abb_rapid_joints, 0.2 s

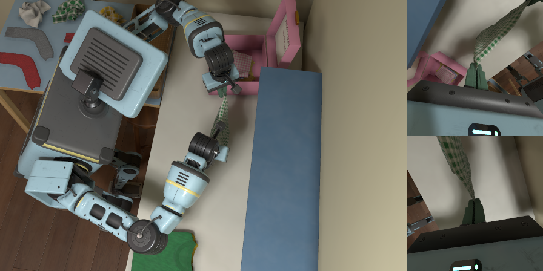R joints 131 29 -79 97 99 -84 -11, 531 -51 1048, 16 31 -94, 98 -17 11, 2. L joints 156 26 -100 83 117 -99 -4, 527 138 1141, 8 2 -100, -86 -50 -8, 2. Torso joints 366. Base. Camera 578 -639 2399, -7 43 -90, 99 13 -1
T_ROB_R: MoveAbsJ [130.9,28.6,-79.3,96.7,99.0,-84.0,-11.2], vmax, fine, tool0;
T_ROB_R: g_MoveTo 1.7;
T_ROB_L: MoveAbsJ [156.0,25.9,-99.5,82.7,116.9,-99.3,-3.8], vmax, fine, tool0;
T_ROB_L: g_MoveTo 1.7;
Set_torso [366.0];
Set_base [0.0,0.0,0.0];

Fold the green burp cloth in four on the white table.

T_ROB_R: MoveAbsJ [132.6,28.0,-79.9,94.2,99.3,-88.2,-15.4], vmax, fine, tool0;
T_ROB_R: g_MoveTo 0.0;
T_ROB_L: MoveAbsJ [154.0,26.9,-98.3,84.6,114.2,-96.2,-9.7], vmax, fine, tool0;
T_ROB_L: g_MoveTo 0.0;
